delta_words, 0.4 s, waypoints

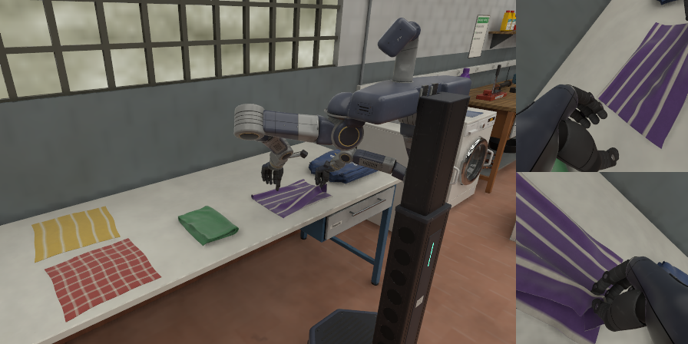R 318 754 1578, -3 100 4, -62 -5 79, 0, tips 19 46 121, 28 55 125, 4 52 123, -13 49 121, -28 52 109. L 76 648 1364, -1 100 3, 23 3 -97, 44, tips 15 -17 124, 21 -76 125, 4 -76 125, -12 -77 122, -28 -78 109. Base. Camera 1611, 0 40 92, 100 0 0

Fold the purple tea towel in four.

R up 2 tipnear 1 ccw 1 tipright 1t501523487i492482492m500496497r500500500l500500500 L near 1 tipaway 0 open 1t500500500i500500500m500500500r500500500l500500500 B500500500
